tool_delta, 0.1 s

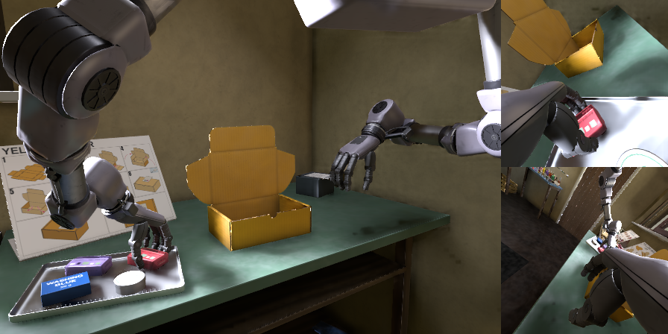R 273 202 844, -12 99 -7, -85 -14 -51, 62, tips 15 8 124, 24 85 125, 5 85 125, -14 85 121, -36 86 110. L -229 318 690, 0 100 0, -53 0 -85, 47, tips 15 -16 124, 23 -78 125, 5 -77 125, -13 -75 122, -34 -73 110. Base. Camera 1109, 0 17 99, 100 3 0

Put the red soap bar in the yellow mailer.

R500500500500500500501t500500500i500500500m500500500r500500500l500500500 L500499474500500500485t500487498i499507499m500503499r500502500l500501500 B500500500
